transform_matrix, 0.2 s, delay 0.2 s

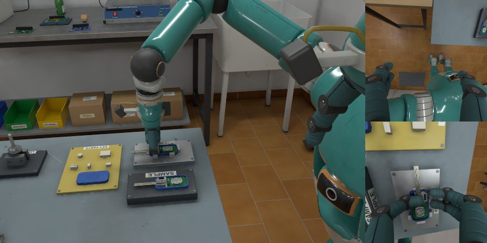R 488 -252 21, 1 -13 -99, 2 -99 13, 10, tips 0 -13 127, 12 14 131, -12 14 130. L 300 219 310, 0 0 -100, 0 -100 0, 126, tips 0 75 145, 12 -74 147, -12 -74 147. Base. Camera 467 421 507, -7 -85 -53, -100 9 -2
right matrix: 1.000 0.016 0.006 0.488 0.017 -0.991 -0.135 -0.252 0.004 0.135 -0.991 0.021; gripper: 0.010; thumb: 0.000 -0.013 0.127; index: 0.012 0.014 0.131; middle: -0.012 0.014 0.130
left matrix: 1.000 0.001 0.001 0.300 0.001 -1.000 -0.001 0.219 0.001 0.001 -1.000 0.310; gripper: 0.126; thumb: 0.000 0.075 0.145; index: 0.012 -0.074 0.147; middle: -0.012 -0.074 0.147
base: 0.000 0.000 0.000

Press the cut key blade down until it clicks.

right matrix: 1.000 0.015 0.001 0.487 0.015 -0.990 -0.138 -0.254 -0.001 0.138 -0.990 0.023; gripper: 0.014; thumb: 0.000 -0.018 0.132
left matrix: 1.000 0.001 0.000 0.301 0.001 -1.000 -0.001 0.219 0.000 0.001 -1.000 0.310
